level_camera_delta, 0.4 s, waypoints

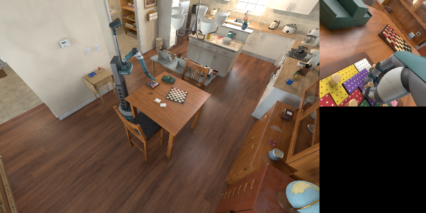R -86 1496 1839, 4 100 -2, 92 -5 -39, 3, tips 15 38 124, 24 59 125, 6 54 125. Base. Camera 1535, 1 76 66, 100 -1 0

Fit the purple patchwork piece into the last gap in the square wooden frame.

R501501500500500500508t500495500i500505500m500505500 B500500500
